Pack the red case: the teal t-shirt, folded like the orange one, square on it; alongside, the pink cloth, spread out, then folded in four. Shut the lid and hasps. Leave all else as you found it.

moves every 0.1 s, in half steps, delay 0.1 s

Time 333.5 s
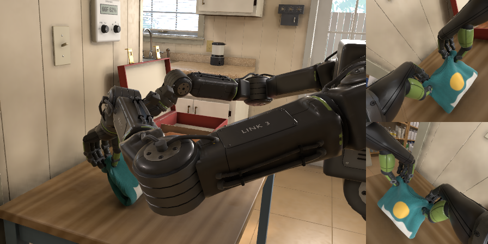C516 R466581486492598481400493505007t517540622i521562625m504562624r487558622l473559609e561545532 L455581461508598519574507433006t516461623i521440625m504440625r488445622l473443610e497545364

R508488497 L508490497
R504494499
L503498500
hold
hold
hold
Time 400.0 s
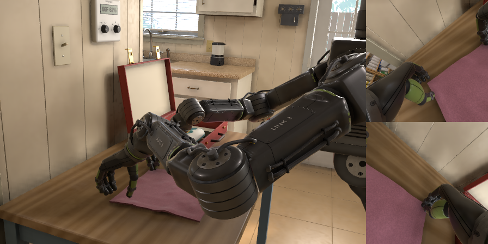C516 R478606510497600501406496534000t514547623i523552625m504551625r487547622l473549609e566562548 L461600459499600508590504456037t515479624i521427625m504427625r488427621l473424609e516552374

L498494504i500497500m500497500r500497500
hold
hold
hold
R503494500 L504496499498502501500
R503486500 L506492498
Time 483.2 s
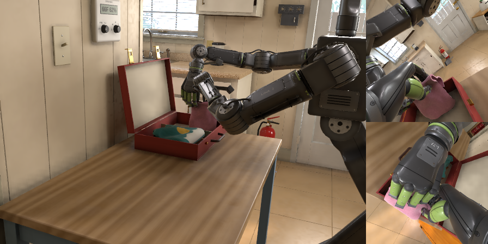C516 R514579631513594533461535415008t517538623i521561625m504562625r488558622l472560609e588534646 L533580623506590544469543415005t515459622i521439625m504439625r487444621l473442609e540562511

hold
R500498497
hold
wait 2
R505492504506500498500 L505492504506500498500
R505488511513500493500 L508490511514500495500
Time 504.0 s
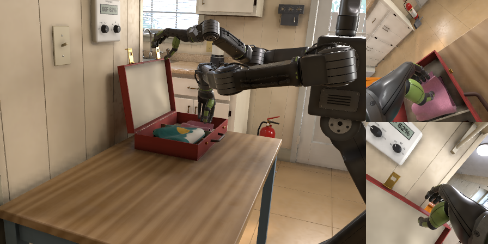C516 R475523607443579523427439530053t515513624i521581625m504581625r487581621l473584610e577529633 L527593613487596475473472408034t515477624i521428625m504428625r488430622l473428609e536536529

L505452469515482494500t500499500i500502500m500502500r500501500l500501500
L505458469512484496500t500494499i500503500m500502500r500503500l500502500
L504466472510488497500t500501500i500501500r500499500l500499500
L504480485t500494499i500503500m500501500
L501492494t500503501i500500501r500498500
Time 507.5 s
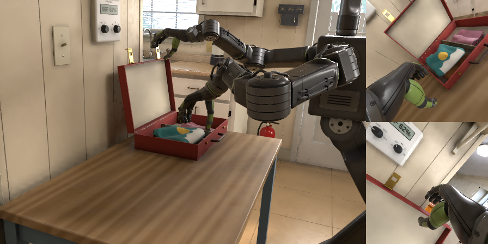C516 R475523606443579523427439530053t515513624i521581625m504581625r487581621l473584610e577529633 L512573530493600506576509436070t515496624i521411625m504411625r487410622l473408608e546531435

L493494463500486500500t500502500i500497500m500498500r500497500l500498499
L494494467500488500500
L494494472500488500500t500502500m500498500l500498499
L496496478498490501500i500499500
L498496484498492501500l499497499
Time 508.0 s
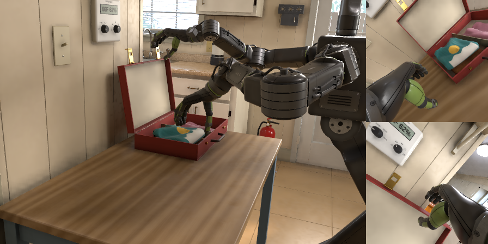C516 R475523606443579523427439530053t515513624i521581625m504581625r487581621l473584610e577529633 L509572520492600506584510447076t514498624i521407625m504408625r487407622l473408608e552528429

L500496490500494500500
hold
hold
hold
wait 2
L504498505
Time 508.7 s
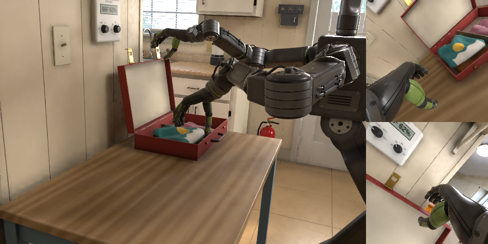C516 R475523607443579523427439530053t515513624i521581625m504581625r487581621l473584610e577529633 L509572518491600505586510451078t514499624i521407625m504407625r487407622l472405607e553527428

hold
hold
hold
R490500507498500497500
R473502514496500491500
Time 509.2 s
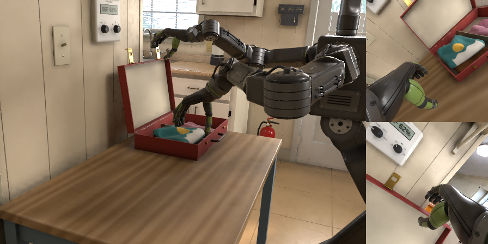C516 R474523607444579523427439530053t515513624i521581625m504581625r487581621l473584610e577529633 L509572518491600505586510451078t514499624i521407625m504407625r487407622l472405607e553528428

R464506519495500486500
R461512518494500485500m500499500
R464516519494500485500
R470520517493500483500t500501500i500499500r500499500l500499500
R481522511492500481500m500499500
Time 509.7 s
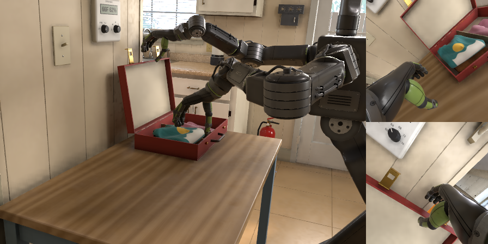C516 R464527611456588519419452533053t515513624i521581625m504581625r487581621l473584610e573524626 L509572518491600505586510451078t514499624i521407625m504407625r487407622l472405607e553528428

R492524506492500481500r500498500l500497500
R500528503493500483500t500507500i499497500m500498500r500498500
R504530502492500486500t500503500m500497500r500497500
R507530500493500487500t500508499i500496500r500498500
R510524500496500491500t500499500i500500501m500499500
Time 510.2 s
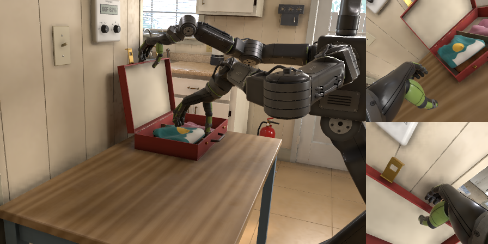C516 R463536612471595511412469536046t515517624i521578625m504578625r487578621l473580610e570521620 L509572518491600505586510451078t514499624i521407625m504407625r487407622l472405607e553528428

R507512500498500494500i500500501
hold
hold
Ri500500499
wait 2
R505496504
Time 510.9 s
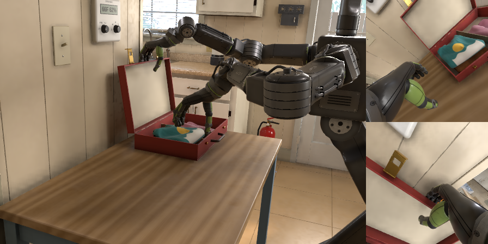C516 R463538611475596510411473536046t515517624i521577625m504577625r487578621l473580610e569522619 L509572518491600505586510451078t514499624i521407625m504407625r487407622l472405607e553528428

R506496505
hold
hold
hold
R503494498499500498500t500505500i500496500m500495500r500495500l500497500
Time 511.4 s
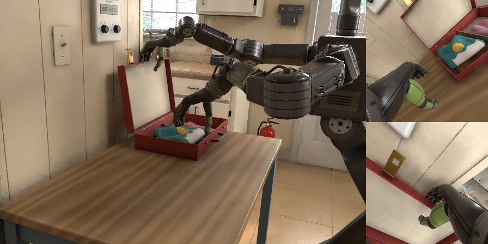C516 R464538612475596510411473536046t515517624i521577625m504577625r487578621l473580610e569522619 L509572518491600505586510451078t514499624i521407625m504407625r487407622l472405607e553528428

R508488494499500496500
R514484492499500496500i500496500m500495500r500495500
R521486495498500497500t500503500m500499500r500499500l500496500
R527488493498500497500t501513497i500493499m500496499r500498500l500493500
R530490491498500494500t501516497i500493499r500498499
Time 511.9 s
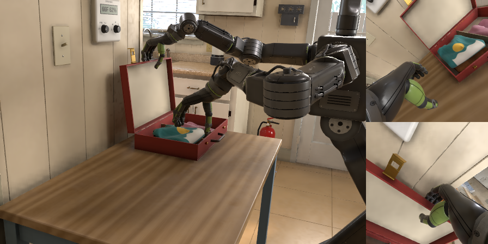C516 R466536610478597509410476537035t515522624i521573625m504573625r487574622l473576610e569520619 L509572518492600505586510451078t514499624i521407625m504407625r487407622l472405607e553528428

R533488488498500494500t501517495i500491498m500495498r500497499
R535488490498500497500t500506498i500496499m500498499r500498500
R535488490498500497500t499487503i500502501m500501501l500502499e507500517
R536486489499500496500t499486504e506492515
R538490487499500498500t499487503l500501500e507500517
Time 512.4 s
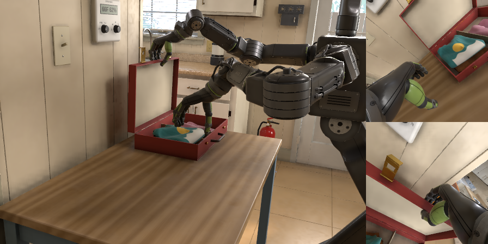C516 R475534607482598507409480537027t515528623i521569625m504570625r487570621l473572609e571522624 L509572518492600505586510451078t514499624i521407625m504407625r487407622l472405607e553528428

R538496487500500503500t500497500e507514517
R538502487502500506500t500502499
R539504486504500509500
R539506486504500509500t500502500i500499500
R538506487504500509500
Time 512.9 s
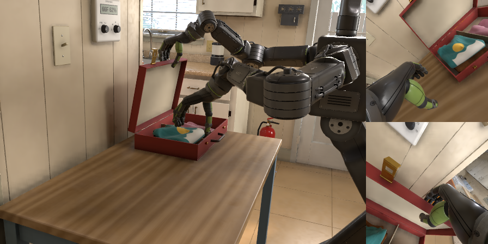C516 R484533603476597510411474537033t515523624i521570625m504571625r487571622l473572609e575526630 L509572518491600505586510451078t514499624i521407625m504407625r487407622l472405607e553528428

R537506486505500511500
R537508486505500511500
R533508488503500510500
R532508489503500510500
R532510489504500509500
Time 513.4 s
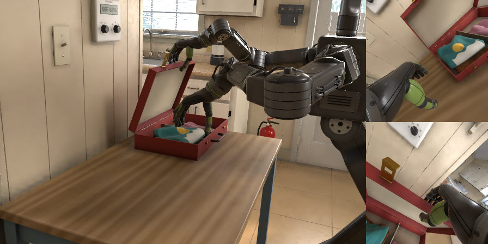C516 R493536599466593513414464535031t515524625i521570625m504570625r487570621l473572609e579532635 L509572518491600505586510451078t514499624i521407625m504407625r487407622l472405607e553528428

R530510491504500509500
R527510490504500509500
R524510492503500508500e511510512
R523508494503500508500
R519506496502500506500
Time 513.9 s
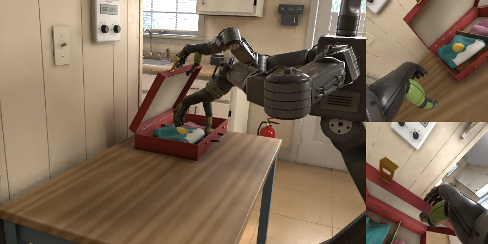C516 R499539597458589517418455534031t515524625i521570625m504570625r487570621l473572609e582537638 L509572518492600505586510451078t514499624i521407625m504407625r487407622l472405607e553528428

R512502499
R504500499
R503498500
hold
R504498502
R509502499502500503500
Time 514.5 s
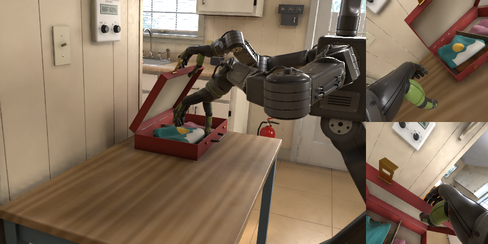C516 R501540596457588518418453534032t515523625i521570625m504570625r487570621l473572609e583538639 L509572518491600505586510451078t514499624i521407625m504407625r487407622l472405607e553528428

R516506495502500506500
R521508495503500508500
R523510494503500508500
R526514491503498508500
R529516492504498509500
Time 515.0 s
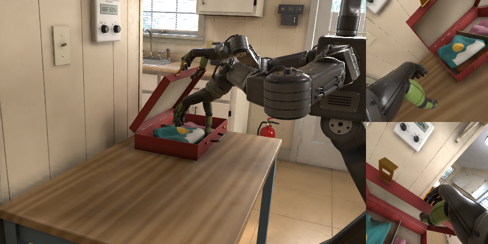C516 R505542595452586520421448533032t515523625i521570625m504570625r487570621l473572609e585541640 L509572518491600505586510451078t514499624i521407625m504407625r487407622l472405607e553528428

R529516492505500511500
R530520491504500512500
R530522491504500512500
R530524491505500511500l500501500e512516503
R530526491505500511500e512516503
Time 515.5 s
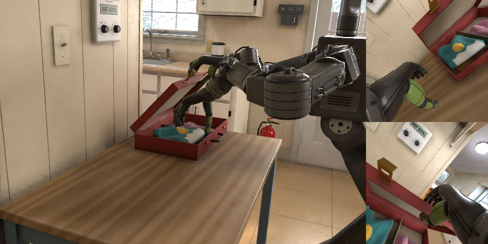C516 R512547592443579523427439530032t515523625i521570625m504570625r487570621l473572609e589547641 L509572518491600505586510451078t514499624i521407625m504407625r487407622l472405607e553528428

R530528491504500512500i500501500r500501500e514522502
R532532489504500512500
R530534491505500511500t500500499
R527534490505500511500
R526536491504500512500m500501500l500501500
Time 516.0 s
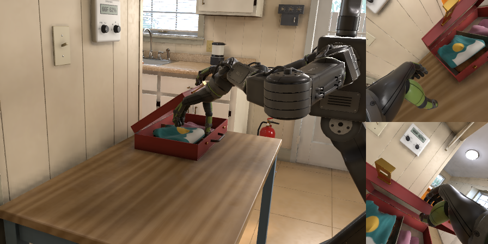C516 R519556589435571526434430526033t515523625i521570625m504570625r487571622l473573609e593553642 L509572518491600505586510451078t514499624i521407625m504407625r487407622l472405607e553528428

R524536492504500512500
R523536494505500511500t500501500i500501500r500501500e515520497
R521538495504500509500e513516498
R520538493504500509500
R518538494504500509500
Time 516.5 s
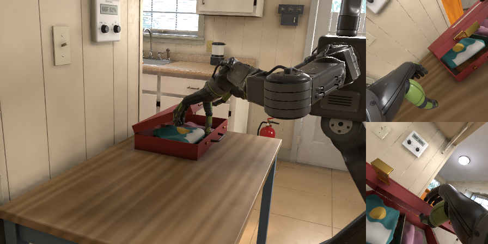C516 R524566587428563529442422523035t515521624i521571625m504571625r487572622l473574609e597560641 L509572518491600505586510451078t514499624i521407625m504407625r487407622l472405607e553528428

R515536497501500509500m500501500l500501500
R513534498503500508500
R510532497503500508500i500501500r500501500
R509530499502500506500e505510494
R509528499502500506500e504508495
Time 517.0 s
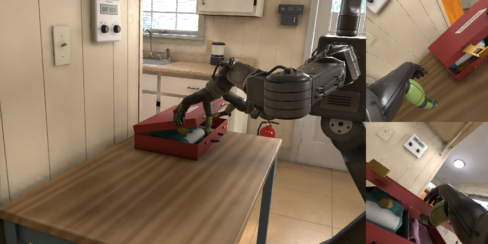C516 R528576585423555531448417520036t515521624i521572625m504572625r487573622l473575609e602566639 L509572518491600505586510451078t514499624i521407625m504407625r487407622l472405607e553528428

R507526500502500506500
R507524500502500506500t500501500m500501500l500501500
R506518501
R504516499502500503500
R503508500
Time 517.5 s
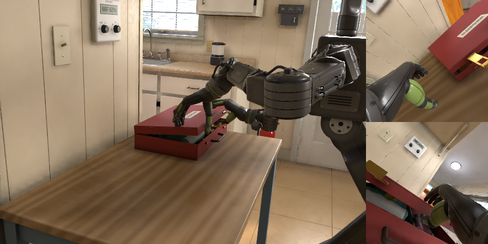C516 R529583585420551532453414519037t515520624i521572625m504573625r487573622l472575609e603569638 L509572518491600505586510451078t514499624i521407625m504407625r487407622l472405607e553528428

hold
Rt501502500
Rt501503500
R503498500
R506498501
R506500501t500503500
R507500500t500503500
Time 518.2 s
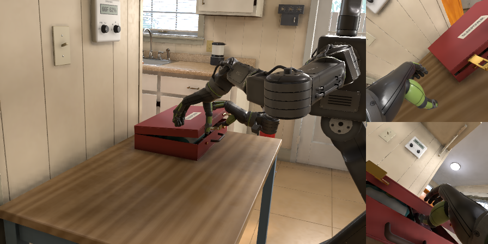C516 R529584585420550533454413518038t515520625i521572625m504573625r487573622l472575609e604570637 L509572518491600505586510451078t514499624i521407625m504407625r487407622l472405607e553528428

R506500498
R508500497
R509502499
hold
R507500500
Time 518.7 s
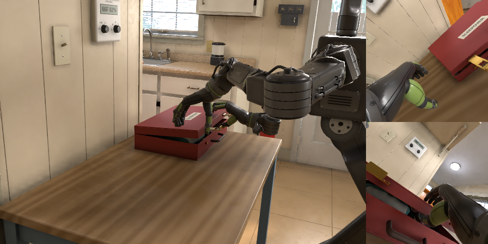C516 R530585584420550533454413518036t515521625i521572625m504573625r487573622l472575609e604570637 L509572518491600505586510451078t514499624i521407625m504407625r487407622l472405607e553528428

R507500500
R507502500
R506502498t499501499
R506500498
R507500500e513512498
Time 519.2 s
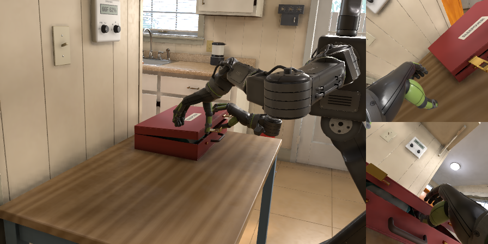C516 R531586584420550533454413518037t515521625i521572625m504573625r487573622l472575609e605571637 L509572518491600505586510451078t514499624i521407625m504407625r487407622l472405607e553528428

R507500500e518516497
R507500500
R507500500t500501500
R507502500
R507502500
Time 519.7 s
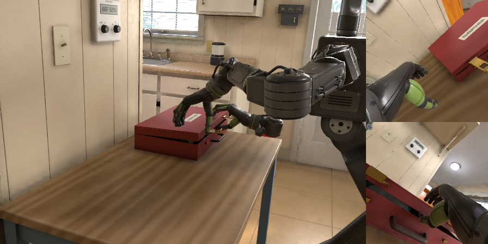C516 R533587584420550533454413518037t515521624i521572625m504573625r487573622l472575609e607573636 L509572518491600505586510451078t514499624i521407625m504407625r487407622l472405607e553528428

R504502499
R504502499
R507502500t501500500
R507500500
R507498500t500499500
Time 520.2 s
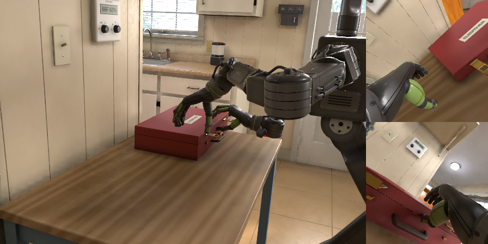C516 R534588583420550533454413518036t515522624i521572625m504573625r487573622l472575609e608574636 L509572518491600505586510451078t514499624i521407625m504407625r487407622l472405607e553528428

R507498500
hold
R503500500
hold
R503498500
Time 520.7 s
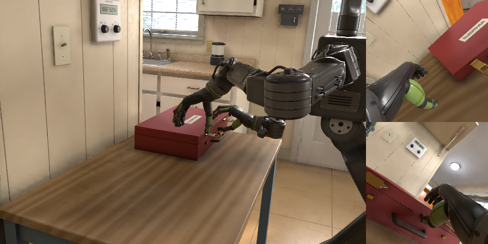C516 R535588583420550533454413518037t515521624i521572625m504573625r487573622l472575609e608574636 L509572518491600505586510451078t514499624i521407625m504407625r487407622l472405607e553528428

Rt500499500i500501500m500501500r500501500l500501500
R503494500499500498500 L505496504501500502500
R503490500498500497500t500498500i500503500m500502500r500502500l500502500 L505496506502500503500
R504486502496500495500i500502500 L507498510501500504500
R504484502497500492500t500497500i500503500m500503500r500503500l500503500 L507498513502502506500
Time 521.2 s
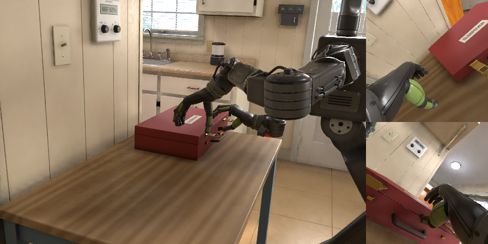C516 R535587583421552532452414519040t515520624i521574625m504575625r487575622l472577609e608574636 L509572519490599506586512451078t514499624i521407625m504407625r487407622l472405607e553528428

R504482505496500491500 L508498514504502505500
R504480505496500491500t500496500i500504500m500503500r500504500l500504500 L510498517504500505500
R505480506496500491500 L511498522503500508500
R506480508496500491500t500495500i500504500m500504500r500504500l500504500 L510500525503500508500
R505478511495500489500i500503500r500503500 L513500528506500508500
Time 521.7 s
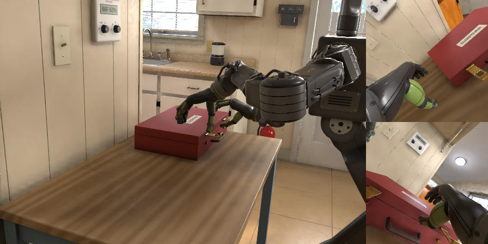C516 R535583584426560530445420522048t515515624i521579625m504579626r487579622l472582610e608572638 L511572523484598509585518450078t514499624i521407625m504407625r487407622l472405607e551530430

R508476514493500487500t500495500i500504500m500505500r500505500l500504500e496484515 L515498531507500510500r500499500e486510515
R512474521493500487500e500480520 L517500534507500513500
R514474527495500486500t500495500i500505500m500505500r500505500l500504500e508480524 L519500540507500513500
R515478531494500485500l501502500e513478528 L520502545507502513500
R515482534494500485500t501495500i500505500m500504500r500504500l500504499e516478528 L520502545507500513500t501501500i500499500m500499500l500499500
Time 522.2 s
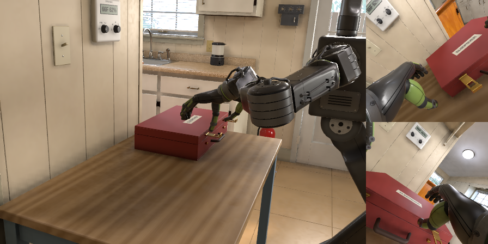C516 R538577589434570526435429526062t514509624i521585626m504585626r487586622l472588610e609568643 L514572533475596515583529452078t514500624i521407625m504407625r487406622l472405607e547535436

R513488532495500486500i500503500e517480527 L519502543507500513500
R513494532495500486500t500496500i500504500m500504500r500504500l500504499e519480526 L520502542507500513500
R512496531495502489500e520480528 L519502540505500511500
R512496531495500489500t500497500i500503500m500504500r500503500l500503499 L518506539504500509500
R511498532495500489500l500502499 L516506535504500509500
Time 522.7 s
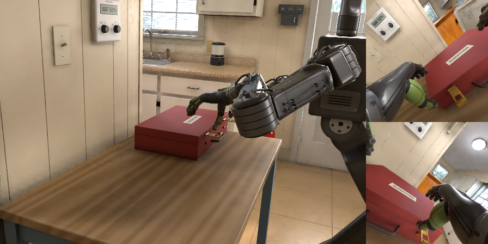C516 R542576597444580522426439530072t515503624i521591626m504590626r487591622l473592608e614562650 L519573545465591521579541454079t515500624i521406625m504406625r487406622l473406607e541544446

R511500529496500488500t500497500i500502500m500503500r500503500l500503499 L516506533504500509500r500499500
R509498526497500490500i500502500 L515504531504500509500
R508498524497500492500t500498500i500502500r500502500l500502499 L516504528505500506500
R508500521497500492500 L512504523504500505500
R507498517 L511502519504500505500
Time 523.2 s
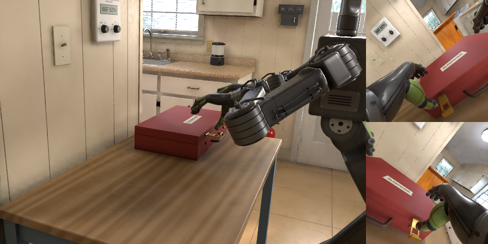C516 R544576605452586519421448532079t515500624i521594626m503594626r487594622l473594607e620557657 L522575554458587524576549456079t515500624i521406625m504406625r487405622l473406607e539552456

R505498506499500498500 L507500510
L504500502
R502498499
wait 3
L502498499
R500500497 L500498497
hold
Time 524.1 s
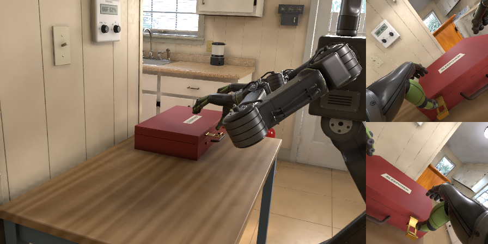C516 R545576607453586519420450533079t515500624i521594626m503594626r487594622l473593608e622556658 L523576556457586525575550457079t515500624i521406625m504406625r487405622l473406607e539555459

hold
hold
R502502499 L502504499
R502506499 L502510499
R502510496 L502514499500502503500
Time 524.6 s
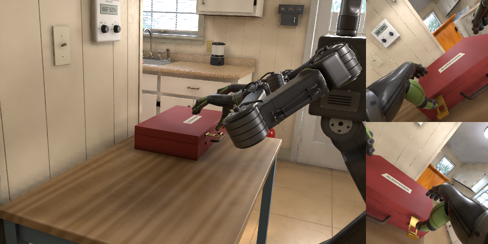C516 R544577606453586519420450533079t515500624i521594626m503594626r487594622l473593608e622556658 L523576555457586525575550457079t515500624i521406625m504406625r487405622l473406607e539555459

R504512495 L503514498r500501500
R504514495501500502500 L503516498
R505516496 L503518498501500502500e503504498
R505516496502500503500e503504498 L503518498502500503500e503504498
R506516498504500505500 L505516496504500505500
